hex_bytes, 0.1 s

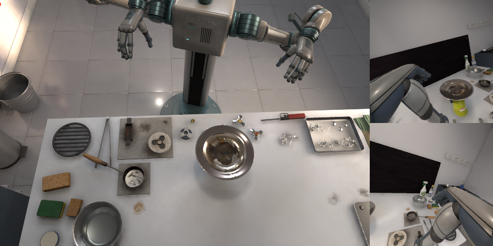R -137 669 644, 21 87 -45, -57 -27 -78, 93, tips 15 -10 122, 21 103 119, 4 105 123, -13 105 119, -28 101 98. L 394 707 599, -49 80 -34, 5 42 91, 93, tips 15 10 122, 21 -103 119, 4 -105 123, -13 -106 119, -28 -102 98. Camera 1879, 3 89 46, 100 -4 0

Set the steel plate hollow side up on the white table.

8007FF8018018018010008008008008008008008008008008008008008008008008008008008008018000008007F380080080D80080080D80080080D80080080D800
